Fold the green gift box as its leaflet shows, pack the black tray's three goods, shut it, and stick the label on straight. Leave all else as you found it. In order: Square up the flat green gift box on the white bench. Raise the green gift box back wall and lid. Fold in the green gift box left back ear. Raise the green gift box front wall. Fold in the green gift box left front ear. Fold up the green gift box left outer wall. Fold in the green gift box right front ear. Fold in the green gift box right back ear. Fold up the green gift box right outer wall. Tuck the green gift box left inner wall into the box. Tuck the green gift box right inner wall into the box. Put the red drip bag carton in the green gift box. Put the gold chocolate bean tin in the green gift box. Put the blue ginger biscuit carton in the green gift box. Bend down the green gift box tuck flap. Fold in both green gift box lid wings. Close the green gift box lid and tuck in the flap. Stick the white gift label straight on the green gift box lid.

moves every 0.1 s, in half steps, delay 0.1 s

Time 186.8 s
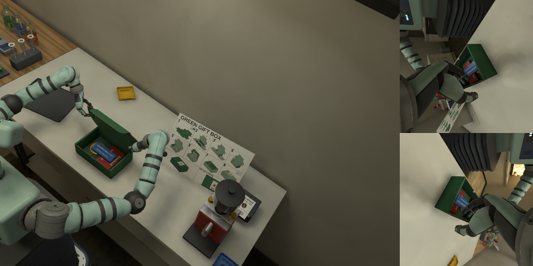C550 R489821478495578563410524463030t512518604i518561606m504561605e494800394 L423821523560578518502476597031t513482604i517439605m504439605e342801500

L501496498
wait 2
Rt500503500i500496500m500497500 Lt500497500i500502500m500502500
Rt500505500i500494500m500495500 Lt500495500i500504500m500504500
Rt500505500i500494500m500495500 Lt500495500m500504500
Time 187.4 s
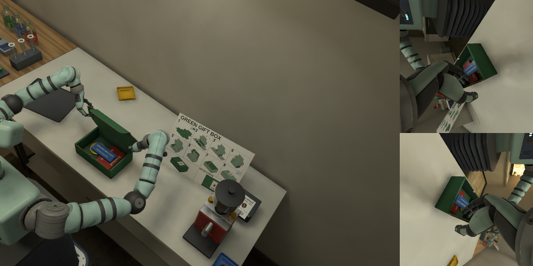C550 R489821478495578563410524463026t512520604i518558606m504559605e494800394 L423821524560578518502476597027t513480604i517441605m504440605e343801500

Rt500505500i500494500m500495500 Lt500495500i500504500m500504500
Rt500504500i500494500m500495500 Lt500496500i500504500m500504500
Rt500504500i500494500m500495500 Lt500496500i500504500m500504500
Rt500504500i500493500m500494500 Lt500496500i500504500m500505500
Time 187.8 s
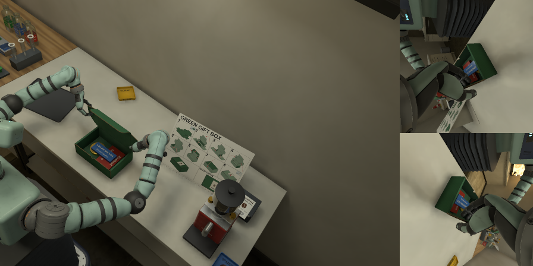C550 R489821478495578563410524463014t513525604i518551606m504553606e494800394 L423821523560578518502476597017t513475604i517446605m504445605e343801500

Rt500504500i500493500m500494500 Lt500496500i500504500m500502500
Rt500499500i500493500m500499500 Lt500496500i500504500m500499500
Rt500504498i500497498m500497498 Lt500501500i500504500
Rt501512496i499494496m500495497 L499498498i500504500
